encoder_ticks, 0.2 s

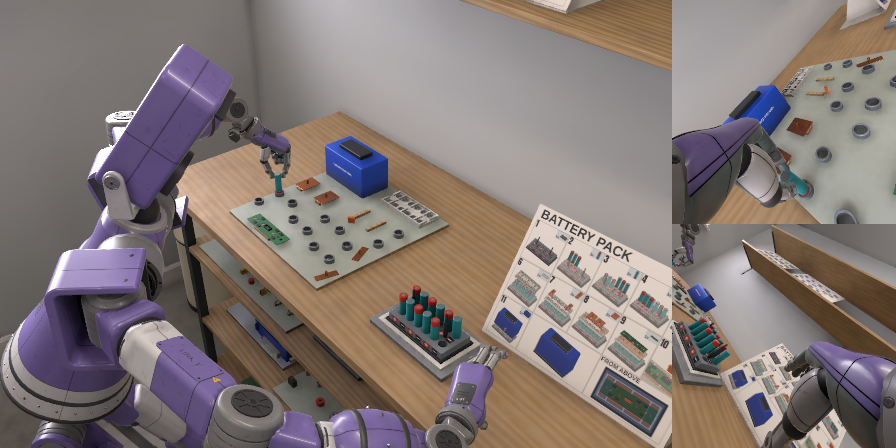R joints 112 54 -110 63 19 47 50, 657 -246 151, 56 48 -68, 21 71 68, 96, tips 15 -12 123, 21 106 124, 4 106 125, -13 107 122. L joints 129 114 -109 83 105 -52 -35, 309 643 78, 0 0 -100, -100 -4 0, 6, tips 15 -31 124, 16 -60 126, 7 -44 67, -10 -41 59. Torso joints 438. Base. Camera 367 -1087 1105, 4 82 -57, 100 -8 -3
3318,2664,794,2768,2263,2584,2619,96,15,-12,123,21,106,124,4,106,125,-13,107,122,3521,3341,808,2995,3247,1462,1646,6,15,-31,124,16,-60,126,7,-44,67,-10,-41,59,438,0,0,2048

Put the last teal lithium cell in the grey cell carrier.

3317,2664,794,2768,2263,2584,2619,96,15,-12,123,21,106,124,4,106,125,-13,107,122,3521,3341,811,2995,3247,1459,1647,0,16,-38,122,16,-53,123,7,-44,65,-10,-42,58,438,0,0,2048
